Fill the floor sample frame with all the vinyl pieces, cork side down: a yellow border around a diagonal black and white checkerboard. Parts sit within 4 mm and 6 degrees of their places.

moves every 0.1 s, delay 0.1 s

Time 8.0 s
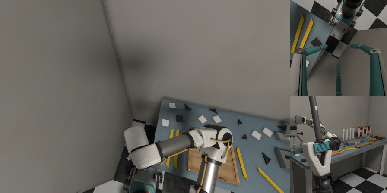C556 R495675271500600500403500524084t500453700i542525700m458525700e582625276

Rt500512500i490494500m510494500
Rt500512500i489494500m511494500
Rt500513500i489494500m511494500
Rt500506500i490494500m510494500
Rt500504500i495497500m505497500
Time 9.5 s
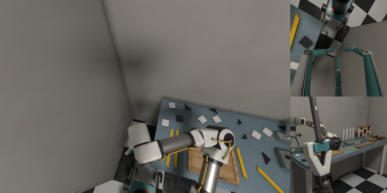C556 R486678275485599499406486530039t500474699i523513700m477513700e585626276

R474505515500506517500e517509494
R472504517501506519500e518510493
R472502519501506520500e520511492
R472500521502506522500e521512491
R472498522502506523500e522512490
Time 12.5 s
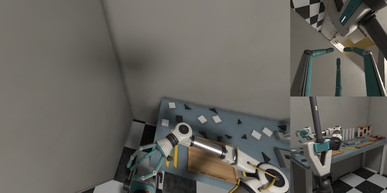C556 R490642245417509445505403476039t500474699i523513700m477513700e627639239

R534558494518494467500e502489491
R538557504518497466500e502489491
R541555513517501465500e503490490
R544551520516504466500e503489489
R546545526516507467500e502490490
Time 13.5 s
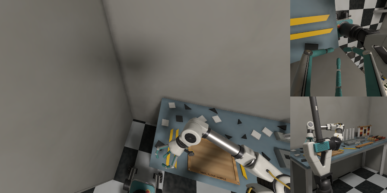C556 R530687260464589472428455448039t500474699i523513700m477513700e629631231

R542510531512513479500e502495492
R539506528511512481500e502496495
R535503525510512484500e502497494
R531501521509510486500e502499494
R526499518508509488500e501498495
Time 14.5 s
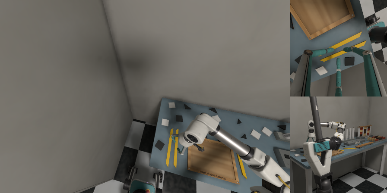C556 R558692281499600500406499467039t500474699i523513700m477513700e630628228

hold
hold
hold
hold
R499503499500504500500
R499508499500510500500
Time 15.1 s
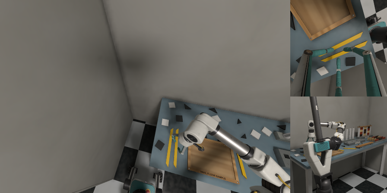C556 R559692281500600500406500467039t500474699i523513700m477513700e630628229

R499516499500518500500
R498522500500525500500
R498528499500530500500
R498530499500533500500
R499525499501529499500e502508500
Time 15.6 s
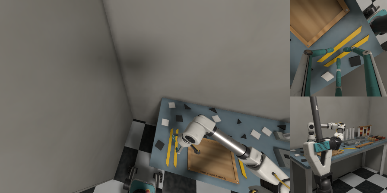C556 R559701281500600500400500498039t500474699i523513700m477513700e630631229

R499519499501522500500e501503498
R499511500500513500500e502501497
R499505499500507500500e502502497
hold
hold
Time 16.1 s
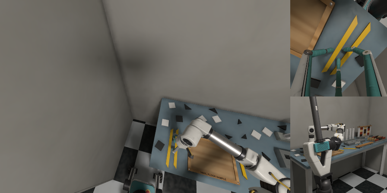C556 R558707280500600500403500523039t500474699i523513700m477513700e630631228

hold
R498505499
R498511499
R498514499
R499513499
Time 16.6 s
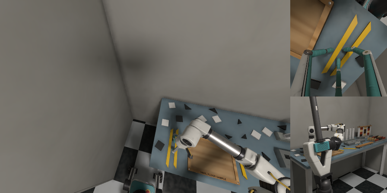C556 R558710280500600500403500524039t500474699i523513700m477513700e630632229

R499509499
Rt500502500i497499500m503499500
Rt500508500i495497500m505497500
Rt500505500
Rt500505500i495497500m505497500
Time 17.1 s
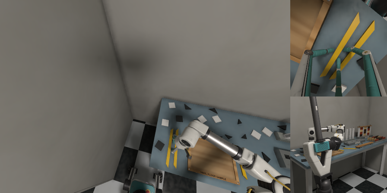C556 R558713280500600500403500524033t500478699i520512700m480512700e631633229

Rt500499500i495497500m505497500
Rt500502499i497498499m503498499
Rt500504498i497498498m503498498
Rt500507499i498498499m502498499
Rt500505499m502497499
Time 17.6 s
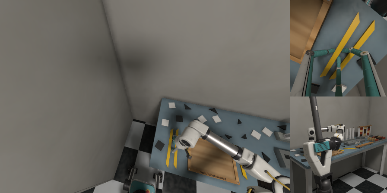C556 R558713280500600500403500524025t500481699i516510699m484510699e631633229

Ri498497499
Rm502496499
R499495500
R499487499
R502480500500498500500
R509476499501494500500i499496499
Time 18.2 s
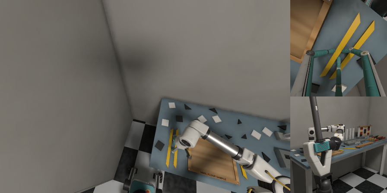C556 R558712280500600500403500524025t500481699i515510699m484510699e630633229

R524476500501484500500
R543479500503470499500
R559484500504458498500
R568490500504452497500e518519443
R570494500504450495500
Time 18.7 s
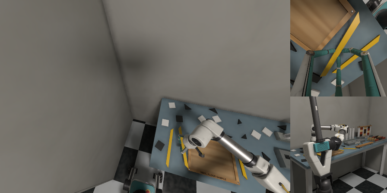C556 R571703280500600503400500495025t500480699i516509699m484509699e635635217

R570497501504450494500
R570500500504449494500
R570502500504449493500
R566505500504452493500
R558508500504457493500
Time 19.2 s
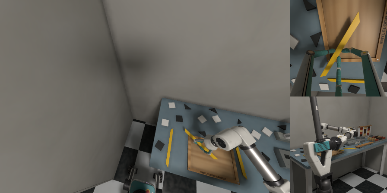C556 R601703282502600510430508429025t500480699i516509699m484509699e639644196

R546509500503465494500
R534510500502473495500
R521508500501483496500
R511505500501491497500
R504502500i499497500m501496499
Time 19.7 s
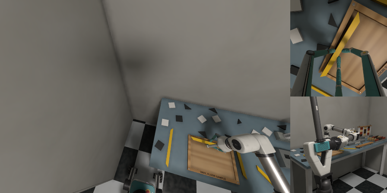C556 R621707282503599515473515405025t500480699i516509699m484509699e639650186

hold
hold
R499498499
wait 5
R498497500
hold
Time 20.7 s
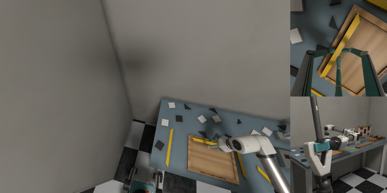C556 R622708282504599515475516404025t500480699i516509699m484509699e639650186

hold
hold
R500500499
R500502499501500499500
R500504499
R500505499i496498499m504498499
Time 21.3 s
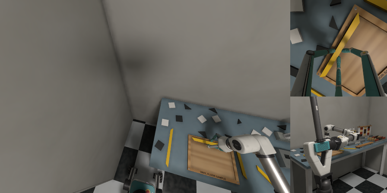C556 R622708283504599516475516405025t500480699i516509699m484509699e639650185

R499504499
R499503499
hold
Ri499496499m501496499
R498499499
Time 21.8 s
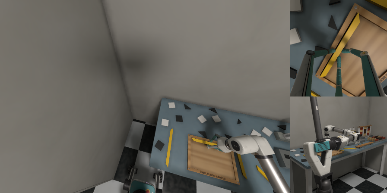C556 R622710282505599516475517405023t500481699i514510699m486510699e639651185

Rt500503499i499497499m501497499
R499499499t500501500i499500500m500499500
R499499500t500499500i500501500m500501500
Rt500499500i501501500m499501500
Rt500498500i502501500m498501500
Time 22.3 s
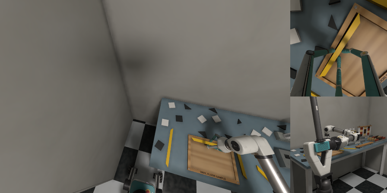C556 R622710282504599516475517405025t500479699i515510699m485510699e639651185

Rt500498500i505502500m496502500
Rm496501500
Ri503500500
hold
R499498501500499500500
R500498503m499500500
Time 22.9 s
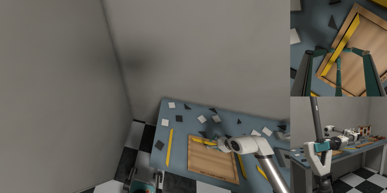C556 R622710283504599516475517405032t500477699i520512699m481512699e639651185

R500499504
R500499504
hold
hold
R499498498
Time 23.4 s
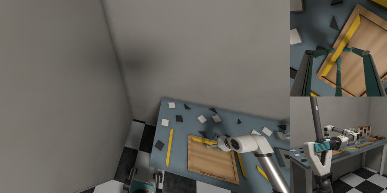C556 R623710284504599516476516404033t500477699i520512699m480512699e639650186

R498498497i501499500m500499500
Rm500499501
hold
R499498498
hold
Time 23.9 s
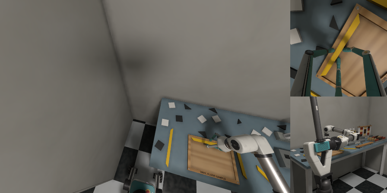C556 R623710283504599516476517404033t500477699i520511699m480511700e639650186

hold
hold
R499491500
R497484500500499500500
R487481499500496500500
R474483498500491499500t500497500i502502500m498502499
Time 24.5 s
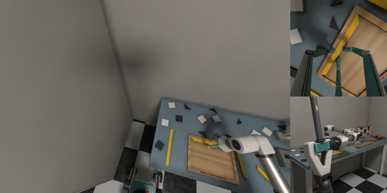C556 R622707283504599516476517404033t500477699i520511699m480511700e639650186

R454488498499478498500
R436491498498464496500m498501500e501489521
R424495498497454496500e500484530
R420497497496451496500e498481537
R419498497495450496500e495480546
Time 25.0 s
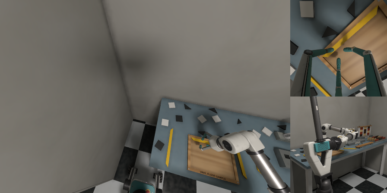C556 R600703283502599515519514403039t500474699i522513699m478513700e639644196

R419499497495450496500e492480553
R419500498494450497500e487477560
R421502498493452498500
R428504498493456498500
R437506498494461498500
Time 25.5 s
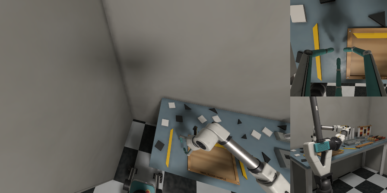C556 R566704281500600506580504440039t500474699i522513699m478513700e633634223

R451507498495470499500
R465507499497479500500
R479505499498488500500
R489503499
hold
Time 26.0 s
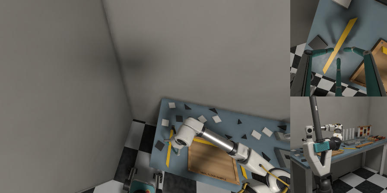C556 R550707280500600500596500473039t500474699i522513699m478513700e626632237

hold
hold
hold
hold
R499505499
R499510499500501500500e502503498
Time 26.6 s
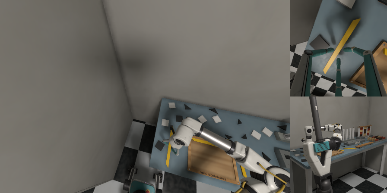C556 R549707280500600500596500473039t500474699i522513699m478513700e626632237

R499514499
R499512499
R498509499
Rt500502500i498499500m503499500
R499501500t500508500i493496500m505497500
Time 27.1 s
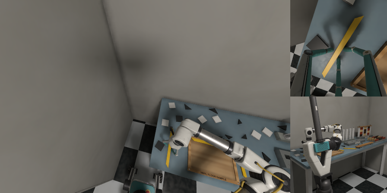C556 R549712280500600500596500472038t500475699i522513699m478513700e626634238

Rt500505500i492495500
Rt500505500i496497500m505497500
Rt500501500i500499500m501499500
Rt500504499i497498499m504498499
hold
Rt500505499i495496499m504497499
Ri497496499m502497499
hold
